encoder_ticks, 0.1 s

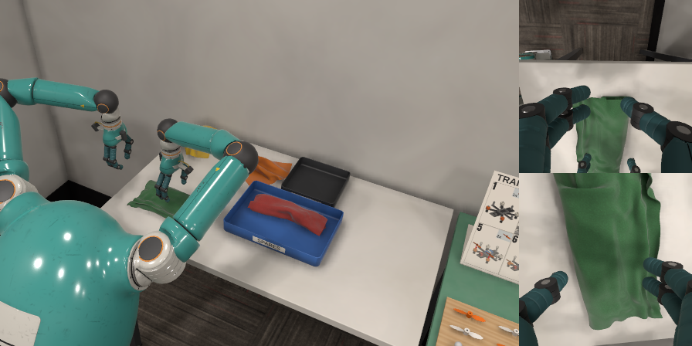R joints 143 49 -97 102 112 -76 -94, 477 -23 68, 1 1 -100, -99 13 -1, 81, tips 0 -50 145, 12 48 146, -12 48 147. L joints 152 76 -100 118 -67 81 66, 459 161 132, 10 -2 -99, 99 -4 10, 32, tips 0 25 146, 12 -24 147, -12 -24 147. Torso joints 319. Base. Camera -546 -745 1163, 71 29 -64, 42 -91 5
3680,2610,942,3213,3328,1183,974,81,0,-50,145,12,48,146,-12,48,147,3777,2914,914,3391,1283,2972,2804,32,0,25,146,12,-24,147,-12,-24,147,319,0,0,2048

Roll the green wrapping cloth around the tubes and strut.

3675,2603,943,3189,3330,1172,957,80,0,-50,145,12,47,147,-12,48,147,3775,2920,914,3374,1287,2986,2786,32,0,25,146,12,-24,147,-12,-24,147,319,0,0,2048
